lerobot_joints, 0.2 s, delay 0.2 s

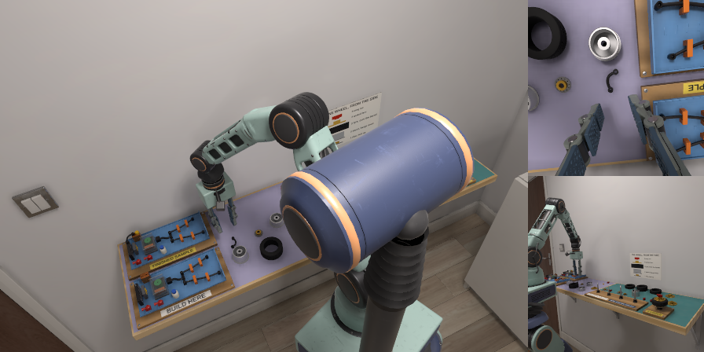R joints 12 31 22 103 -14 50 29, 516 43 78, 0 0 -100, 21 98 0, 40. Torso joints 352. Base. Camera -187 396 1005, 57 -43 -70, -68 -72 -11
{"j1.pos": 12.2, "j2.pos": 30.8, "j3.pos": 22.2, "j4.pos": 102.5, "j5.pos": -14.5, "j6.pos": 49.6, "j7.pos": 28.6, "grip.pos": 29, "t1.pos": 352.1, "forward.pos": 0.0, "left.pos": 0.0, "turn_left.pos": 0.0}

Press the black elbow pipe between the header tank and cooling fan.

{"j1.pos": 12.6, "j2.pos": 31.3, "j3.pos": 22.0, "j4.pos": 102.5, "j5.pos": -15.1, "j6.pos": 49.5, "j7.pos": 26.9, "grip.pos": 29, "t1.pos": 352.1, "forward.pos": 0.0, "left.pos": -0.2, "turn_left.pos": 0.0}
